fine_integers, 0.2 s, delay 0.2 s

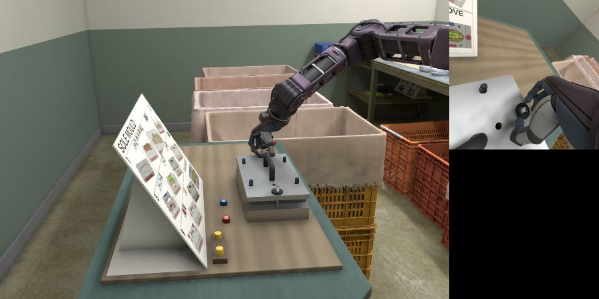R 524 -311 75, -4 9 -100, 74 -67 -9, 18, tips 13 18 91, 14 60 92, 5 36 59, -8 35 52, -18 34 47. Base. Camera 367 758 483, 22 -91 -34, -97 -23 -2
52362,-31114,7481,-27839,-12258,-52,1821,1347,1752,9055,1405,6036,9151,521,3630,5875,-814,3490,5154,-1781,3396,4685,0,0,0

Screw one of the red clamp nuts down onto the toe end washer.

52232,-31499,9104,-27840,-12255,-50,1817,1404,1804,9005,1345,6129,9156,521,3630,5961,-818,3490,5172,-1758,3400,4709,6,-18,1
